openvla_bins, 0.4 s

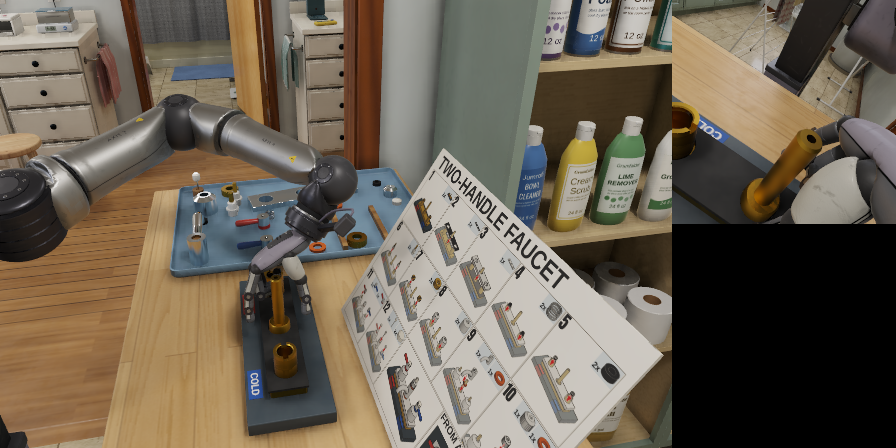R -83 123 765, 8 99 15, -98 11 -15, 45, tips 12 0 105, 12 78 106, 5 37 54, -8 35 49. Base. Camera 1438, -1 -86 -50

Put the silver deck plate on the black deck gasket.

129 82 173 127 80 98 158 128 128 128 128 128 128 128 128 131 128 127 131 128 128 128
